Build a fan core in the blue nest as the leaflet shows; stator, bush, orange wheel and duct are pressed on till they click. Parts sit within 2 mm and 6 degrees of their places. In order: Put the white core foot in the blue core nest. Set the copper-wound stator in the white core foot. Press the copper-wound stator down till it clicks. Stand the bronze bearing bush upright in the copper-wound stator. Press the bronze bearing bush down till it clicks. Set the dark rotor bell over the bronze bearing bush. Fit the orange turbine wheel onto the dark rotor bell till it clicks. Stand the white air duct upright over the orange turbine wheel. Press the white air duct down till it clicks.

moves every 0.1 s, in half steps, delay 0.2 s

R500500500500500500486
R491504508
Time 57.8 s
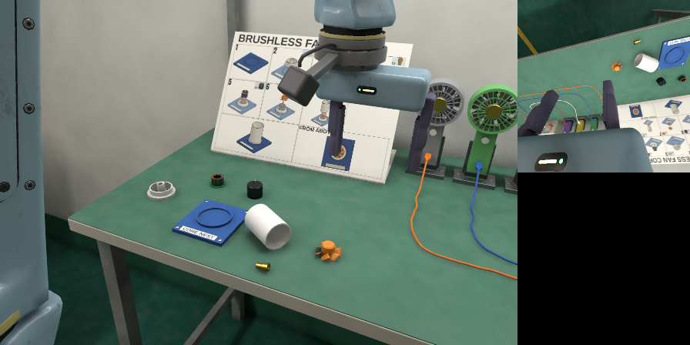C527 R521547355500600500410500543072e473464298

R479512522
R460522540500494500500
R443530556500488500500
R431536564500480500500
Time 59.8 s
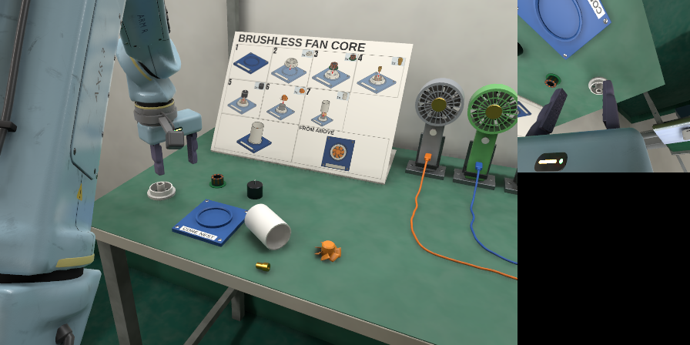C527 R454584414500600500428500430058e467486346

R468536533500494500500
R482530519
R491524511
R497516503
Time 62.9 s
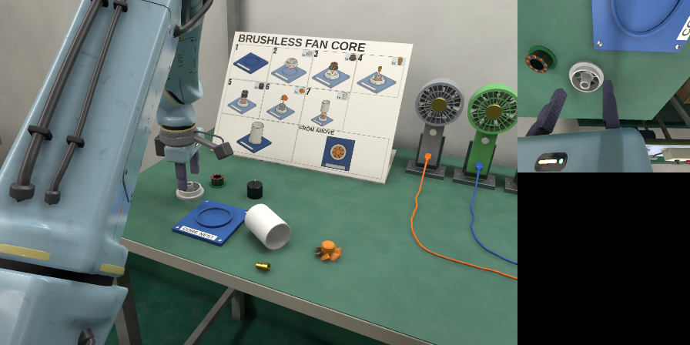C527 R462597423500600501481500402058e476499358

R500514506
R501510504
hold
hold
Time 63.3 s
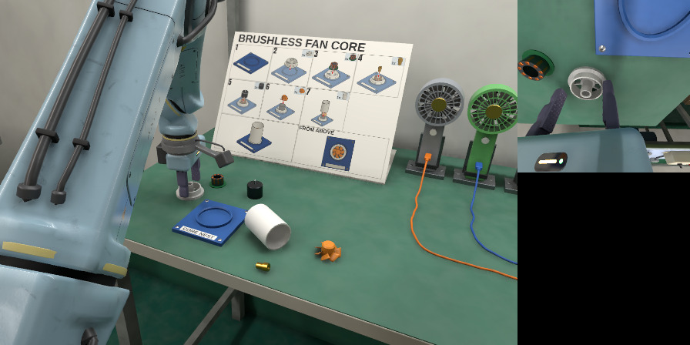C527 R462601425500600500481500402058e476502360

R500500500499500499484
hold
hold
hold
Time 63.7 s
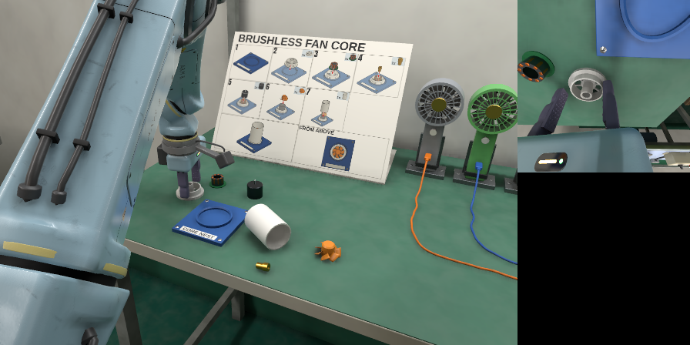C527 R462602425500600500481500402052e476502360

hold
hold
R501488499
R504474493
R509472481
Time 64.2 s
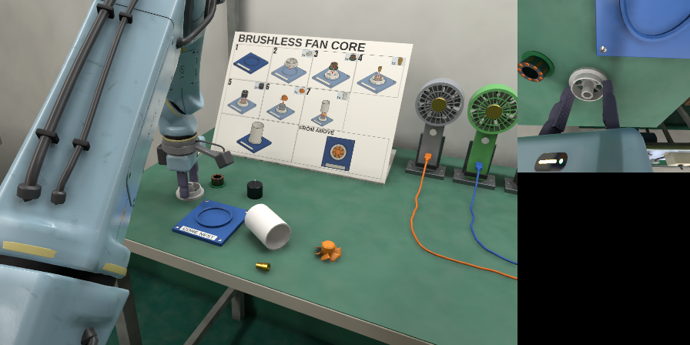C527 R463601425500600500481500402044e476502360

R517476468
R526482454
R533486442
R536490433
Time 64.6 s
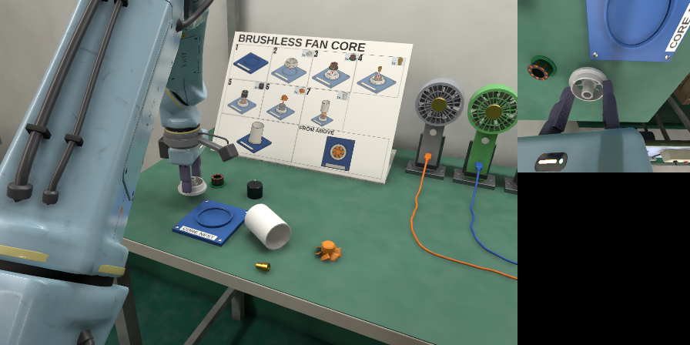C527 R466596419500600500481500402044e477497356

R539494431
R533500442
R523504460
R515508475
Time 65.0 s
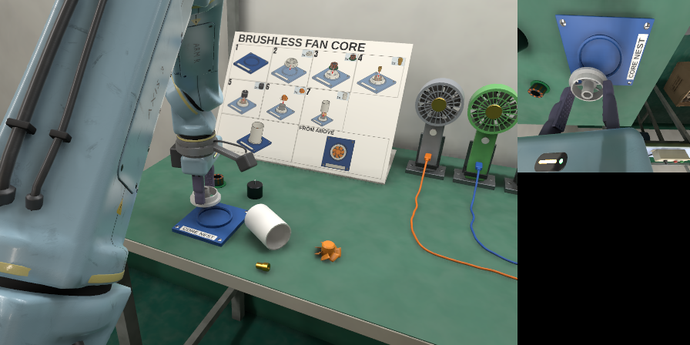C527 R474594405500600500481500402044e482489346

R509512486
R503512494
R501510499
hold
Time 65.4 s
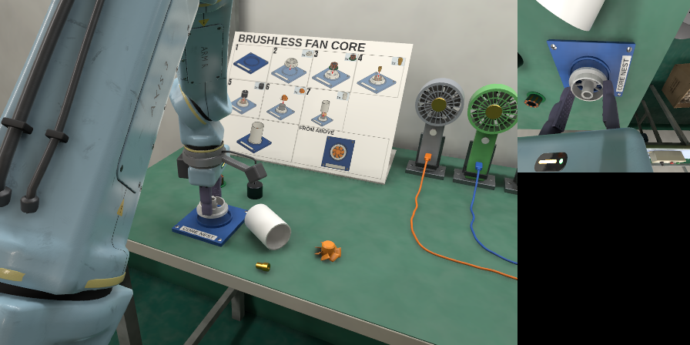C527 R477596400500600500481500402044e484487343

hold
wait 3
R500502500
R503506500
R503510500
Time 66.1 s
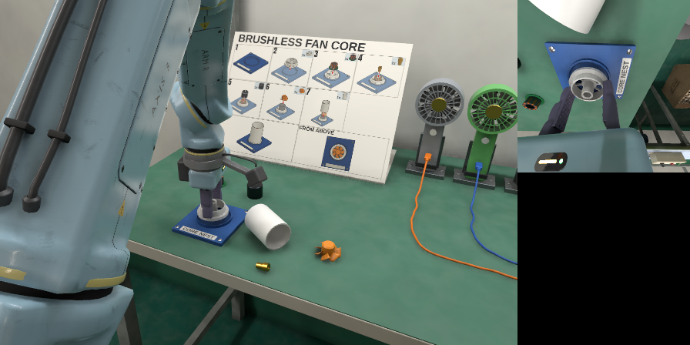C527 R477597400500600500481500402044e484487344

R500514500
hold
R500504500
R500502500
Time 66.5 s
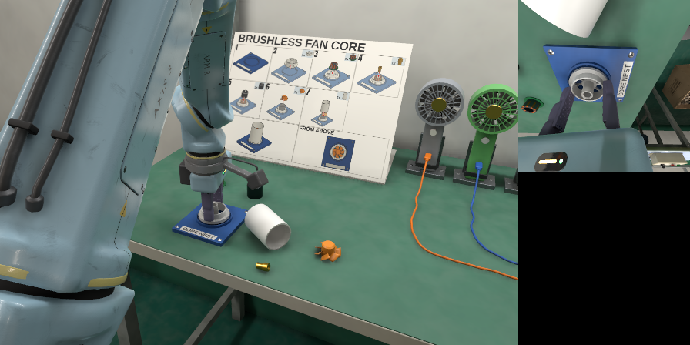C527 R477599400500600500481500402044e485488345

hold
hold
R500500500501498501510
hold
R500500500500500500500
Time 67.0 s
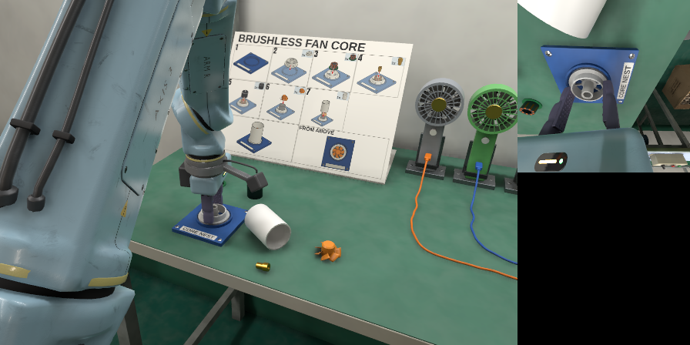C527 R477600400500600500481500402044e485489345

hold
hold
hold
R500486497
R499470496
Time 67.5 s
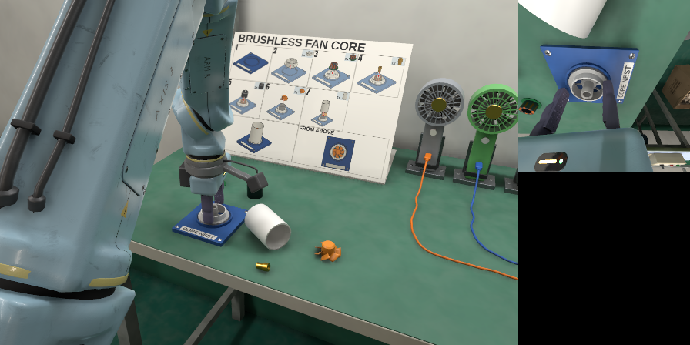C527 R477600400500600500481500402054e485489345

R498466504
R499474523
R500482550
R496488572500500500485
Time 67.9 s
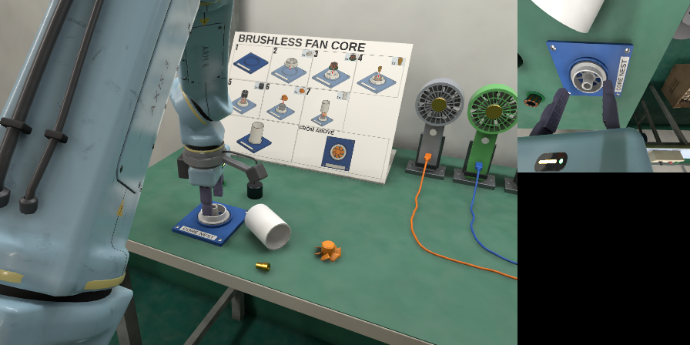C527 R477595400500600500481500402054e484486343

R495496589
R497500599
R498504595
R499506578
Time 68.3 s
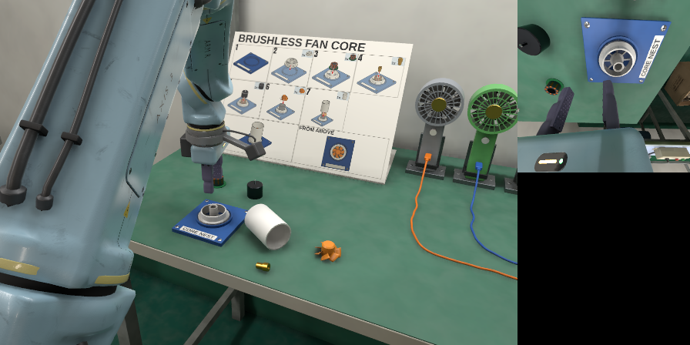C527 R476592415500600500481500402041e484492350

R499512558
R499516540
R498516521
R498516510
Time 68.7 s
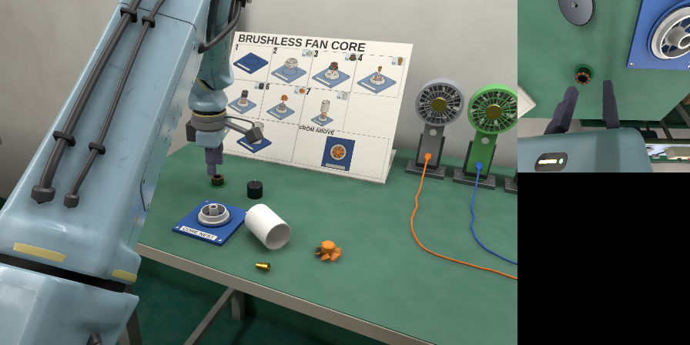C527 R475593433500600500481500402039e482504361

R501514504
R501510501
hold
hold
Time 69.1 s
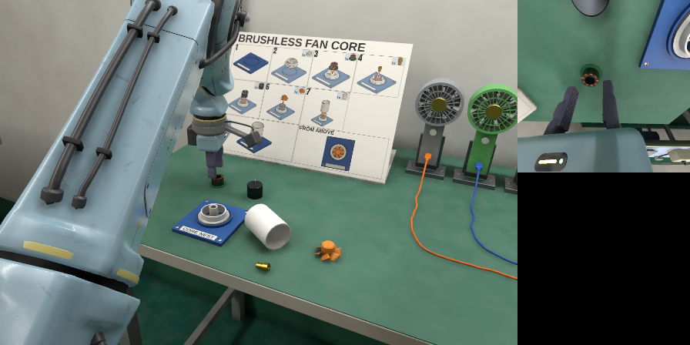C527 R475597436500600500481500402039e482508363

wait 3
R503508503
R505516506
R504516507
R503510506
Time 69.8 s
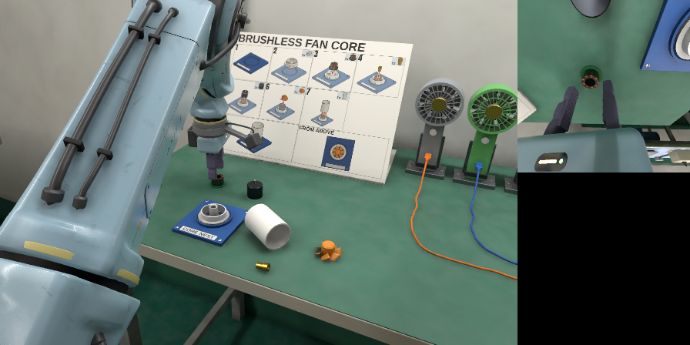C527 R475598436500600500481500402039e482510364

hold
R501502501
R500500500500500500461
hold
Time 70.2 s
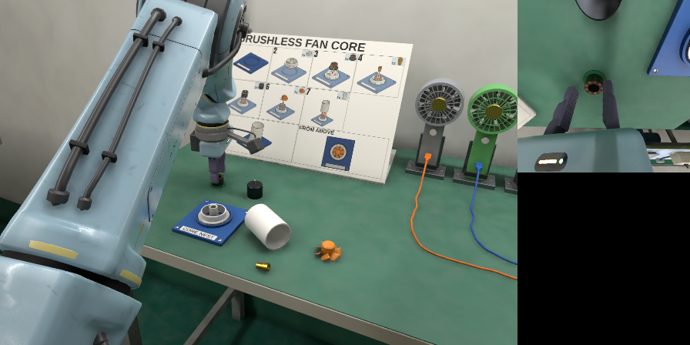C527 R476600437500600500481500402039e482511365

hold
hold
hold
hold
hold
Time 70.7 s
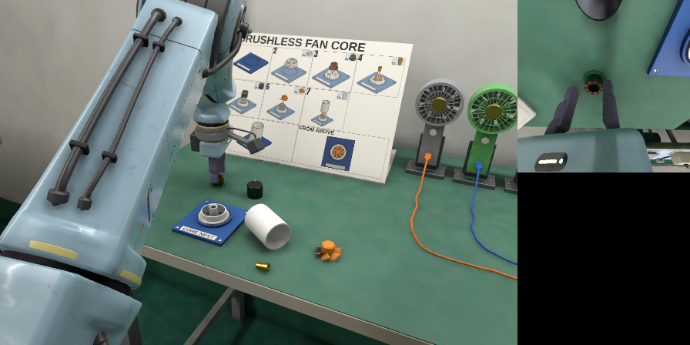C527 R476600437500600500481500402029e482511365

hold
hold
hold
hold
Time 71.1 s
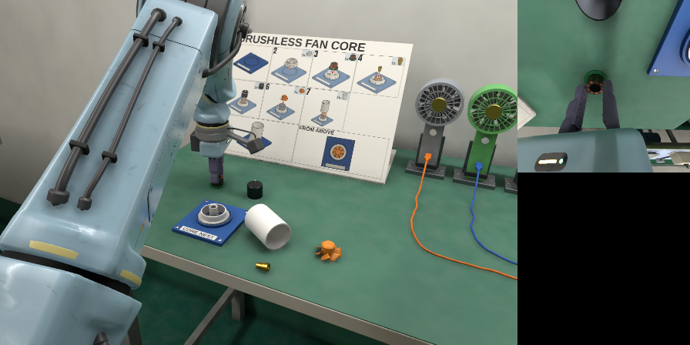C527 R476600437500600500481500402024e482511365

hold
R500486497
R500470489
R501464472
R502470455
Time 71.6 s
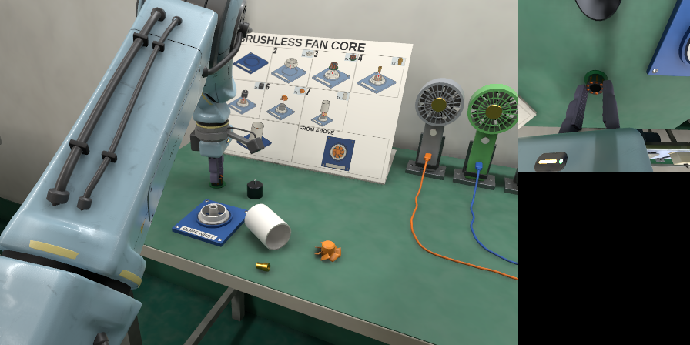C527 R476598437500600500481500402024e482509364

R501474434
R500476415
R502476405
R505482408
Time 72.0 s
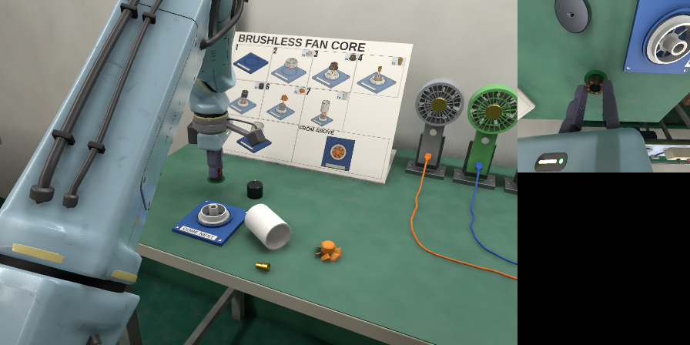C527 R476592427500600500481500402024e483500357

R503488424
R501496445
R501504466
R501510480
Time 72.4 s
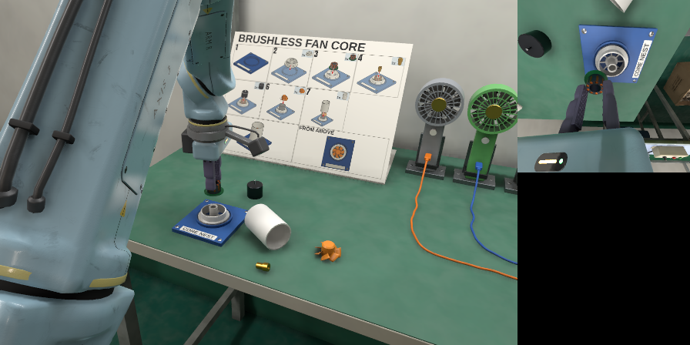C527 R478588408500600501481501402024e484487344

R500512492
R500510497
hold
hold
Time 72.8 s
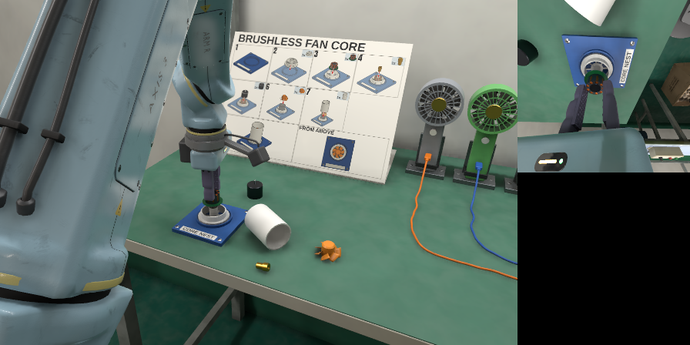C527 R478590402500600500481500402024e484485341

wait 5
R501502501
R500506503
R499512501
R500514500
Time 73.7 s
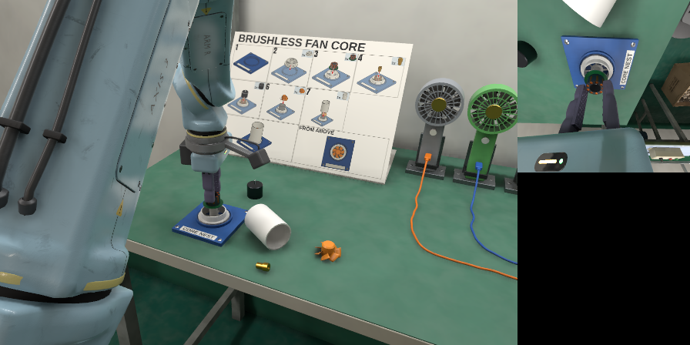C527 R478591403500600500481500402024e485486342

R500516500
R500518500
R500518500
R501516499
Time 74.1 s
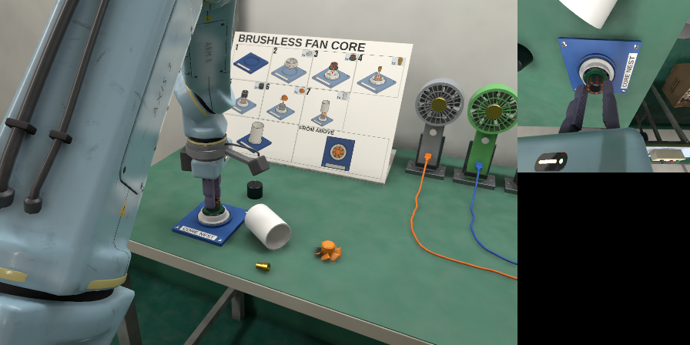C527 R478594403500600500481500402024e485487343

R501512499
R501508499
hold
hold
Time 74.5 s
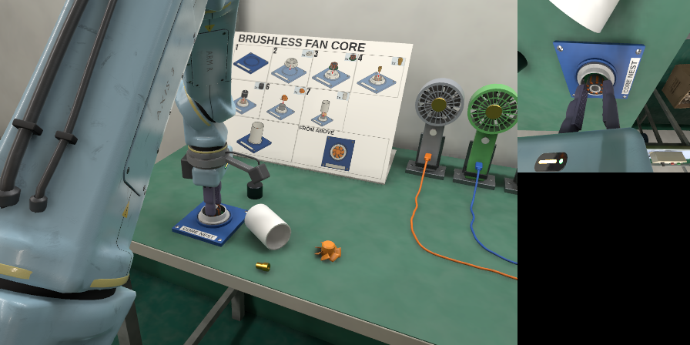C527 R478597403500600500481500402024e485489345

R500502500500500500511
hold
hold
hold
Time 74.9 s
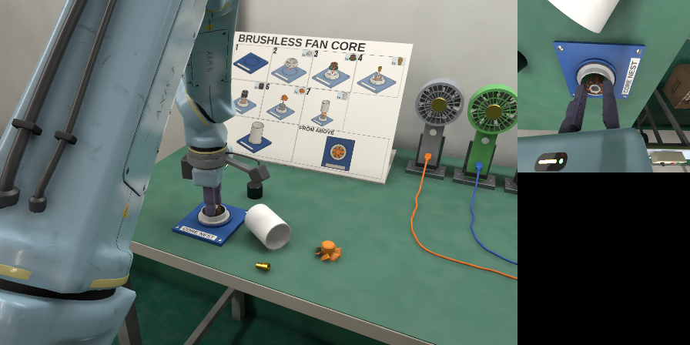C527 R478597403500600501481501402028e485489345

hold
hold
R500490497
R499484496
R500486503
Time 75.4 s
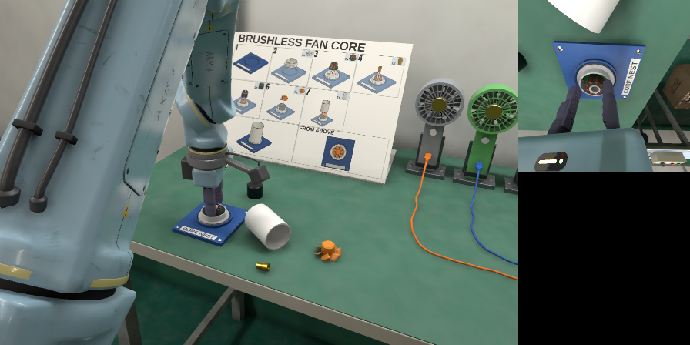C527 R478597403500600501481501402035e485489345

R501494510
hold
R499500501
R500500500499500499483
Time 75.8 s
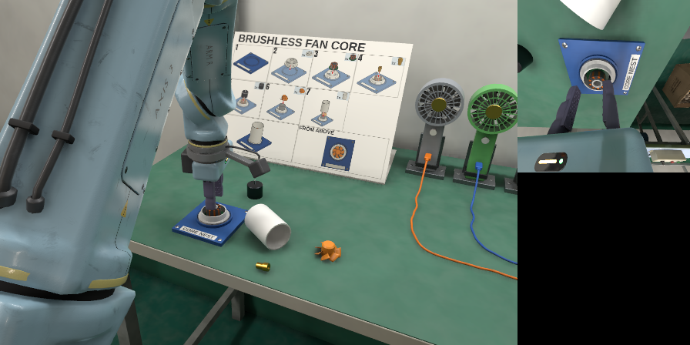C527 R478595403500600501481501402035e485488344

hold
R500500500
hold
hold
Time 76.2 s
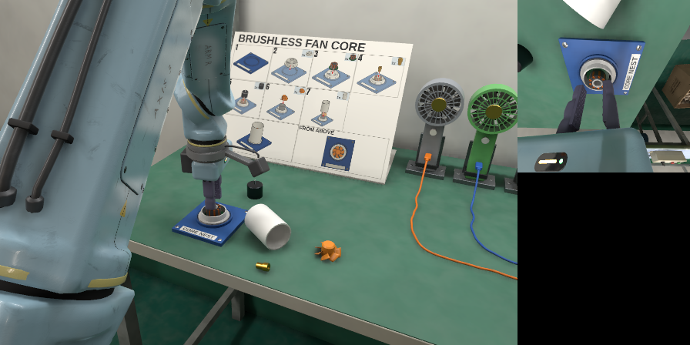C527 R478595403500600500481500402021e485488344

R500506500
R500514500
R500520500499500501500
R500522500
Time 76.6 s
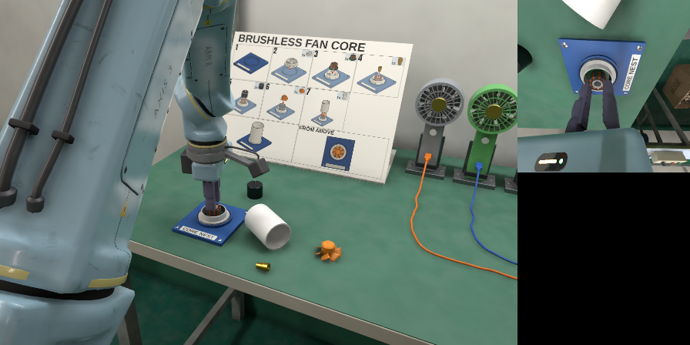C527 R478596403500600500481500402018e485488345

R500528500
R500534500496500501500
R500536500
R500532500
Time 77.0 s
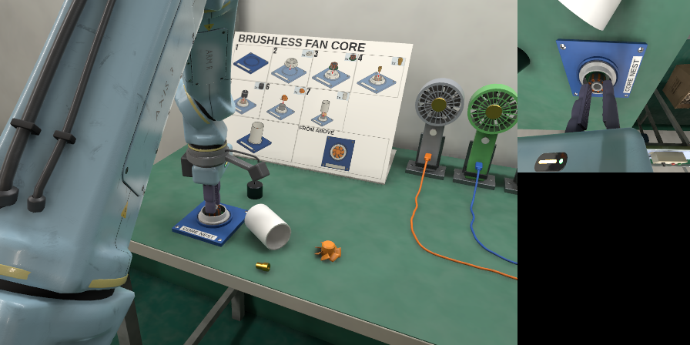C527 R478597403500600500481500402018e485489346

R500522500499500501500
R500510500
R500498500
R500488500500500500500
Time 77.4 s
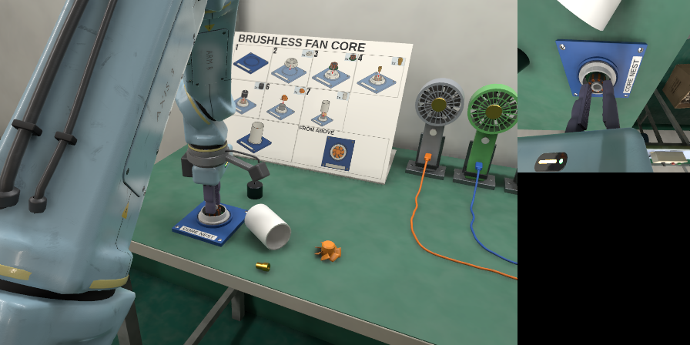C527 R478597403500600500481500402018e485489345

R500486500
hold
hold
hold
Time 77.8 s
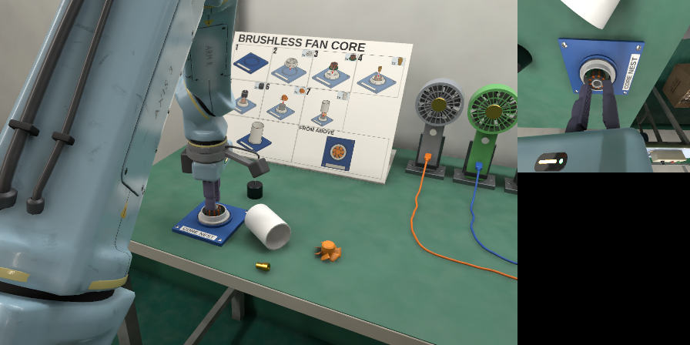C527 R478595403500600500481500402018e485488344

R504484496
R509470489501502501500
R518468472503504506500
R528476457501506510508
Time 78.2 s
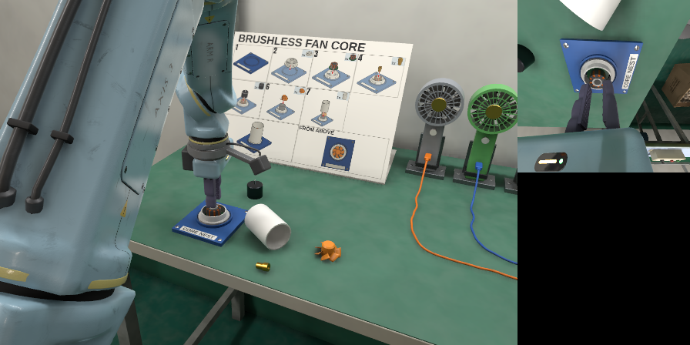C527 R479592403500600500481500402018e485487343

R542486439504512516500
R549496424506516524500e549476432
R557500414509520527500e548478425
R557500414509520527500e542482428
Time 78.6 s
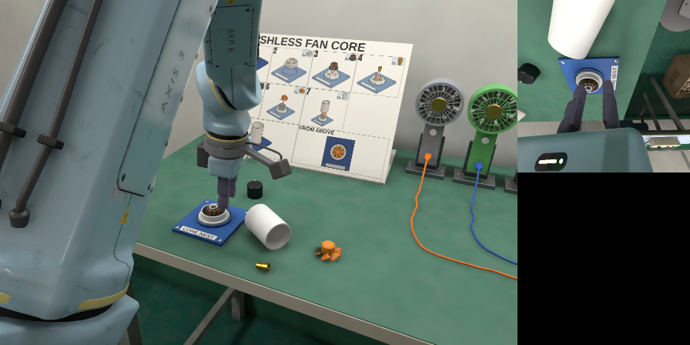C527 R486588392490599503474500403026e491482333

R549504424508516523500e543490438
R543512438508514517500e546500449
R531524454505508512500
R519530471503504506500
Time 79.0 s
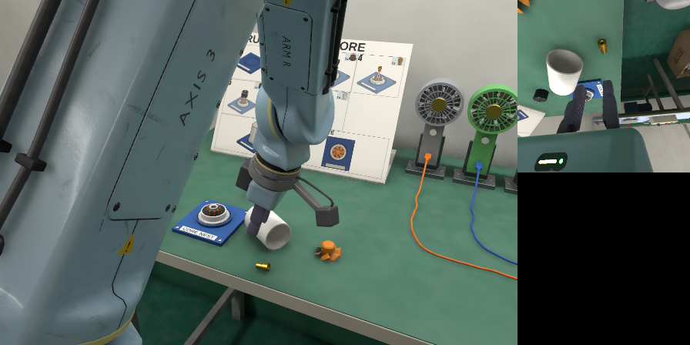C527 R498589375473595512461500408026e501478318

R510530485
R504524493
R501518499
R500510500
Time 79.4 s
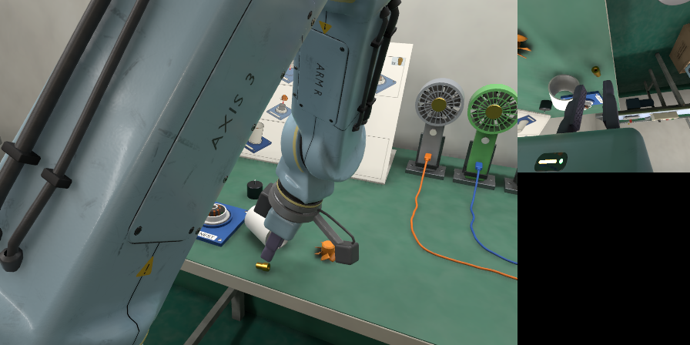C527 R502595369469594515458500409026e509480314

R500506500
hold
hold
hold
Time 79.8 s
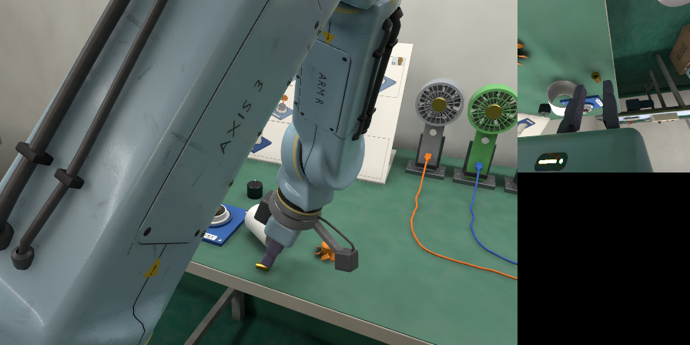C527 R502597369469594515458500409026e510482315

hold
R500512503
R498522504
R500524506
R501520504
R503516506
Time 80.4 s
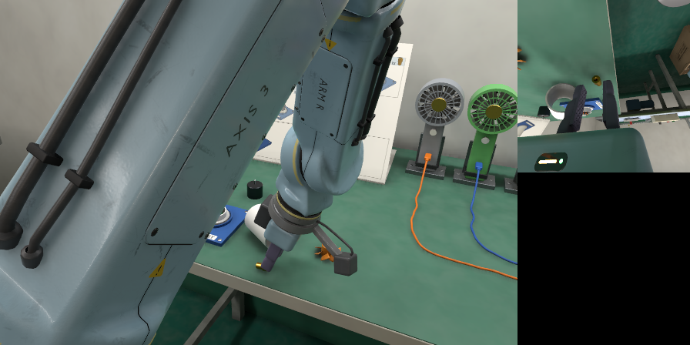C527 R502599369469594514458500409026e512483317

R500510506
hold
R500502500
R501500499500500500474
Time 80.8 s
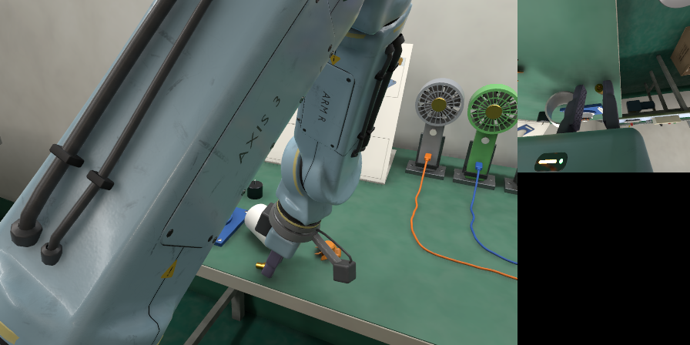C527 R502603370469594514458500409026e514486319

R500500500
hold
hold
hold
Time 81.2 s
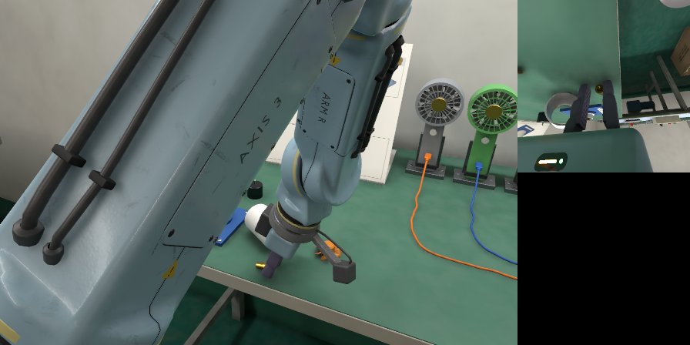C527 R502603370469594514458500409014e514486319

hold
hold
hold
R499482501
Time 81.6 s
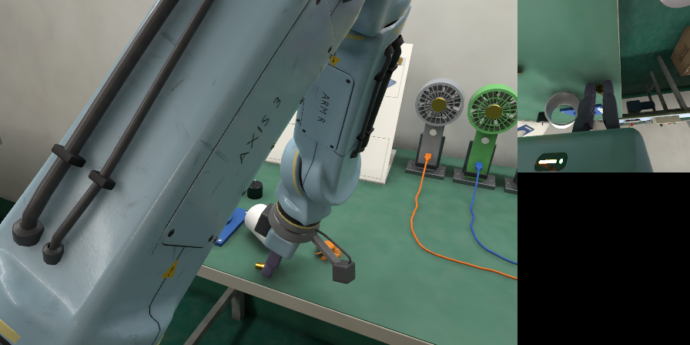C527 R502603371469594514458500409012e514486319

R497464506497500497500
R491458514493500487500
R485460525488500476500
R479468530483500467500e405472539
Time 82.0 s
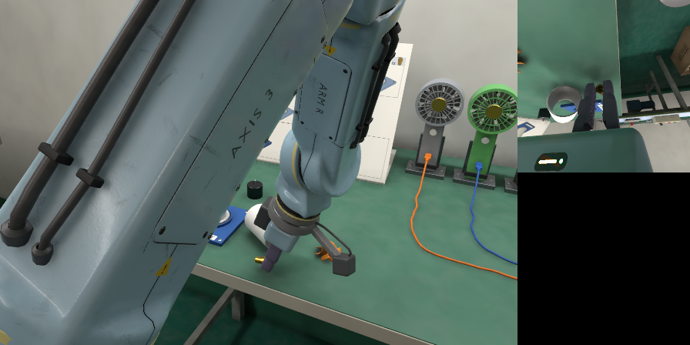C527 R501599371470594514458500409011e511484318

R478476532480500461500e414484542
R479482533479500457500e419494545
R476486533476500454500e426504553
R476488536476500451500e436514557
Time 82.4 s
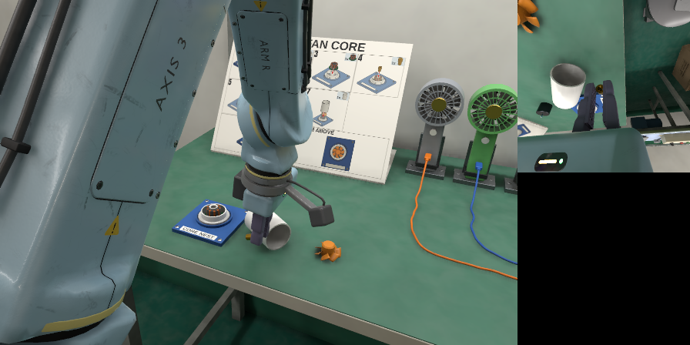C527 R498592377493600503458500409011e492478325

R476490539475502450500e438526563
R475490540475502447500e430536571
R470490541472500444500
R467490544470500441500
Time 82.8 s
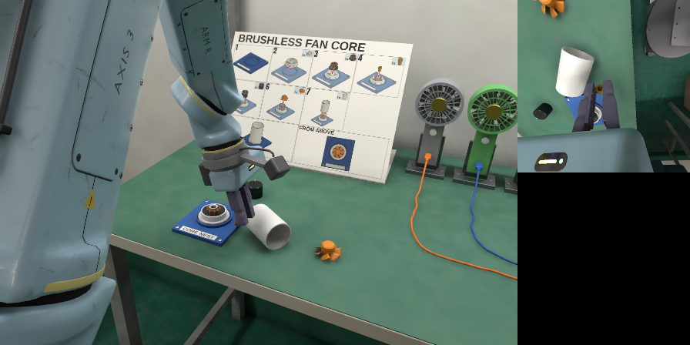C527 R492589384529595486457499410011e477480337

R466492548470500441500
R467492547471500445500
R467496544476502457500
R470502541484502471500
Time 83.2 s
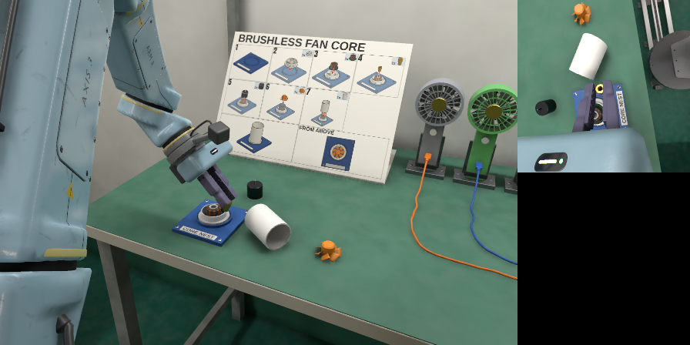C527 R486586394565569469457500410011e458492353

R479506530491500484500
R487512518
R494512508
R500512503
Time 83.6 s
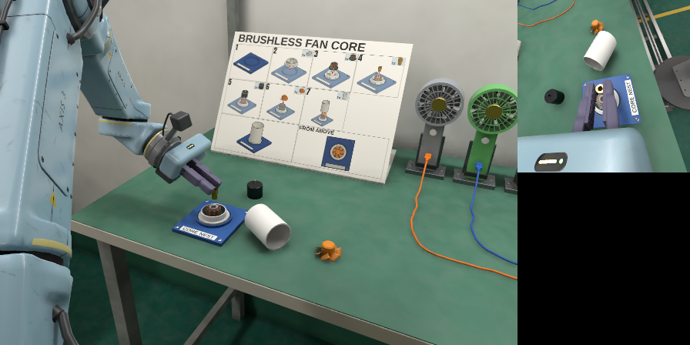C527 R479586403579547461456500410011e444506363

R500508500
hold
hold
hold
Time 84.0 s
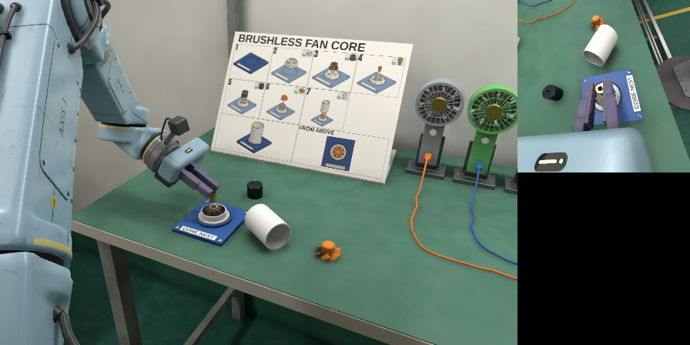C527 R479588404579547461456500410011e444509365

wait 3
R501504501499500501500
R503510503496500501500
R501514501496500501500
R500514500
R501516499
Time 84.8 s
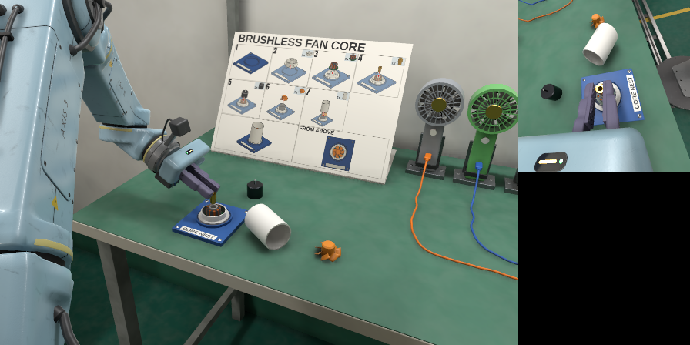C527 R479589404579547460456498410011e444509365

R501516499
R500512500
R500508500
hold
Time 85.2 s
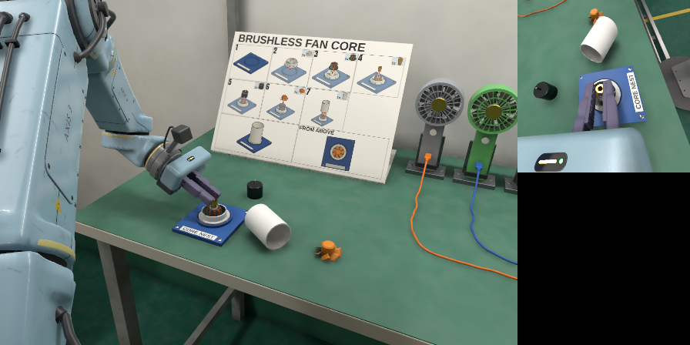C527 R479592404579547460456497410011e444512367

hold
R500502500500500500510
hold
hold
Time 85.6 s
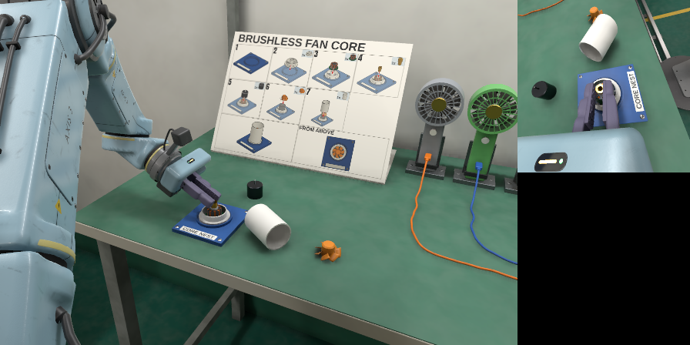C527 R479593404579547460456498410011e444512367

hold
hold
hold
R497488497500500503500
R499478496504500507500
